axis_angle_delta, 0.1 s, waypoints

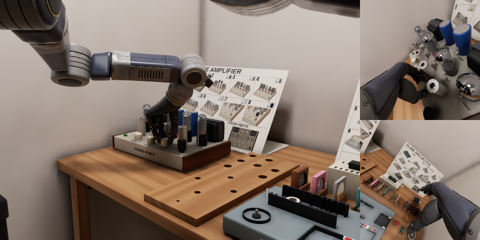R 481 -313 332, 0 0 -100, 100 0 0, 96, tips 15 -12 123, 21 106 124, 4 106 125, -13 107 122, -28 104 102. L 513 331 75, 0 1 -100, 2 -100 -1, 19, tips 15 -28 124, 24 -61 126, 6 -62 125, -10 -43 56, -22 -42 51. Base. Camera -147 -355 342, 71 67 -22, 69 -73 0

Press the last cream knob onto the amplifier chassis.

right position: 0.0 0.0 0.0; rotation: -0.13 -0.99 -0.04 0.1
left position: 0.0 -0.1 -1.1; gripper: 0.3; thumb: 0.3 -2.5 -0.9; index: -0.3 1.4 -0.5; middle: -0.1 1.2 -0.5; ring: 0.0 0.0 0.0; little: 0.0 0.0 0.0
base: 0.0 0.0 0.0
